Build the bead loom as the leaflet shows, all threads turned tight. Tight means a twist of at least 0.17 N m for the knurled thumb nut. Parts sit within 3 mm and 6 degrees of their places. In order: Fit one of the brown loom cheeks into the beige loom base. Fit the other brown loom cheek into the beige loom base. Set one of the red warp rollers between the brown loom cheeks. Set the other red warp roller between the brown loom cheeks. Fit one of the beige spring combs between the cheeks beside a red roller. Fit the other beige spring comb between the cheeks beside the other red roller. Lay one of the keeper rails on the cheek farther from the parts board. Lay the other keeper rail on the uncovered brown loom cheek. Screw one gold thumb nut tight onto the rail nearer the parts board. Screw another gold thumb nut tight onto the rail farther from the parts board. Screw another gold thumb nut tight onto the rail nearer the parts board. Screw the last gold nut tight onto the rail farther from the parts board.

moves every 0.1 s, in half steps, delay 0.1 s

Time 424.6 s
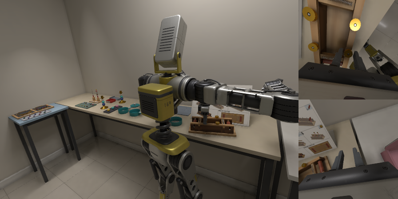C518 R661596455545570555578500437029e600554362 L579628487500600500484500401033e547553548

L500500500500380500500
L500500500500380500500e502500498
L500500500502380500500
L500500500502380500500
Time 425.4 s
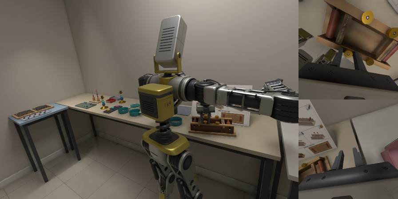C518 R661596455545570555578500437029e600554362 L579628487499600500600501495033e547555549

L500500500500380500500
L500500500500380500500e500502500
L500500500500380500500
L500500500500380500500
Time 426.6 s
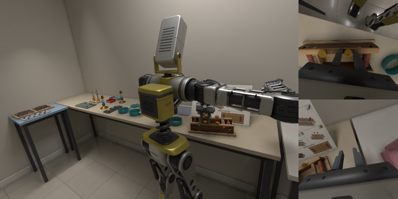C518 R661596455545570555578500437029e600554362 L579628487499600500407500538033e546560550

L500500500500436500481
L500500500500466500500
hold
hold
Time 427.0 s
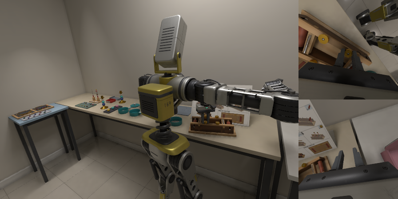C518 R661596455545570555578500437029e600554362 L579628487499600500400499499022e546561550

L500500500500508500500
L500500500500548500500
L500500500500590500500
L500500500500610500500
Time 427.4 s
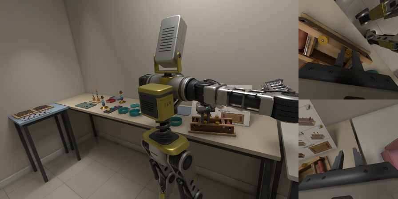C518 R661596455545570555578500437029e600554362 L579628487499600500401499513022e546561550

L500500500500614500500e502488498
L500500500500616500500
L500500500500616500500
L498500500500616500500e502486498
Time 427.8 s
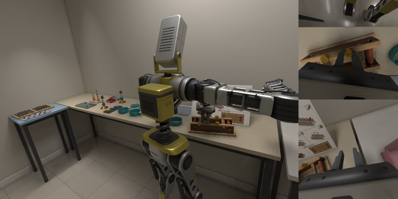C518 R661596455545570555578500437029e600554362 L579628487499600500453500588022e546559549

L498500500500616500500
L498500500500614500500
L498500502500614500500
L500500502500616500500e500488502
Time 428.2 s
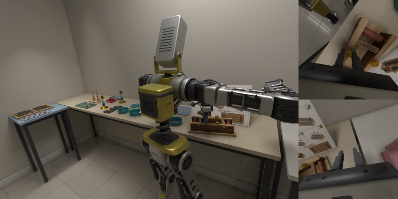C518 R661596455545570555578500437029e600554362 L579628487500600500535500594022e547557549

L500500502500616500500
L500500502500614500500
L500500502500614500500
L500500502500616500500e500492500
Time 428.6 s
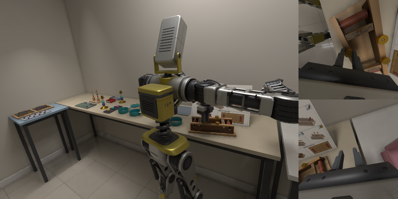C518 R661596455545570555578500437029e600554362 L579628487500600500594500534022e547555549

L500500502500616500500
L500500502500614500500
L500502502502614500500
L500502502502616500500e503492496
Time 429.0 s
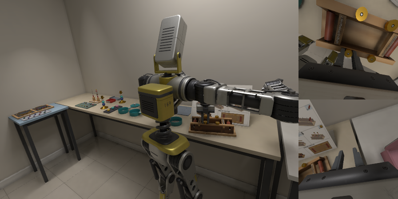C518 R661596455545570555578500437029e600554362 L579628487500600500587500451022e547554549

L500502502500616500500
L500502502500614500500
L500502502500614500500
L500502500500616500500e500492498
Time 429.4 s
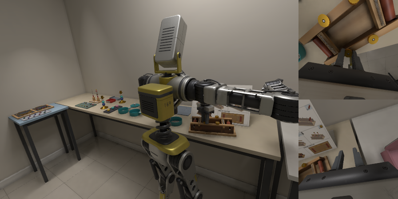C518 R661596455545570555578500437029e600554362 L579628487500600500520500402022e547554549

L500502500500616500500
L500502500500614500500
L500502500500606500500
L500502500500568500500
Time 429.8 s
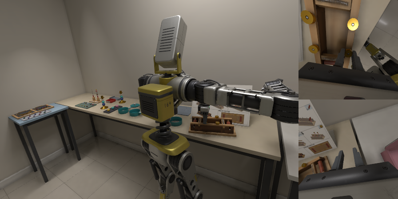C518 R661596455545570555578500437029e600555362 L579628487500600500448500415022e547553549

hold
L500502500500504500500
hold
hold
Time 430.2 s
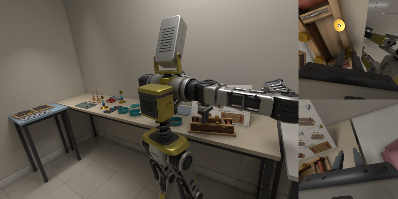C518 R661596455545570555578500437029e600554362 L579628487500600500424500435022e547553549

L500502500500450500511e503494495
L500502500500400500500
L500500500500380500500
L500498500500380500500
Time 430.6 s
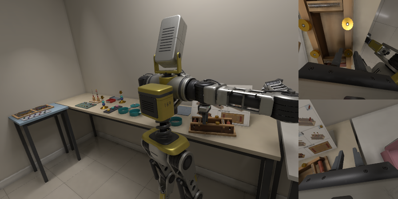C518 R661596455545570555578500437029e600554362 L579629487500600500462500407033e547553549

L500498500500380500500e500502498
L500500500500380500500
L500500500500380500500
L500500500500380500500e502500498
